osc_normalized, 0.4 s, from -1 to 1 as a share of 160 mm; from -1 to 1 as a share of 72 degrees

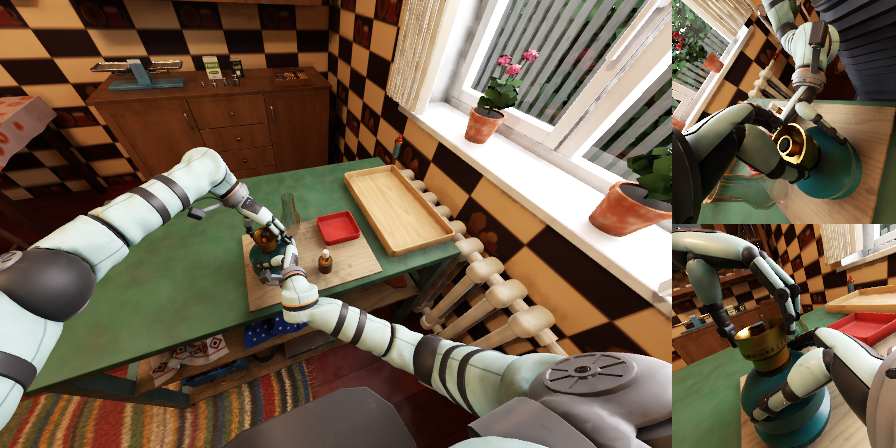R 542 -13 813, 68 61 -40, 69 -71 10, 81, tips 12 -13 102, 18 89 104, 4 91 105. L 545 -10 870, -1 -1 -100, 50 86 -1, 56, tips 13 -5 105, 18 -74 105, 3 -72 105. Base. Camera 151 -39 1327, 62 -26 -74, -33 -94 5

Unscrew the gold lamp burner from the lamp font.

[0.000, 0.001, 0.000, 0.000, 0.000, 0.000, -0.87, 0.006, -0.007, 0.000, 0.000, 0.000, 0.000, 0.000, 0.000, 0.000, -0.001, 0.002, -0.005, 0.006, -0.004, 0.241, 0.05, 0.001, -0.061, 0.000, 0.000, 0.056, 0.000, 0.000, 0.010, -0.005, 0.000, 0.000, 0.000]
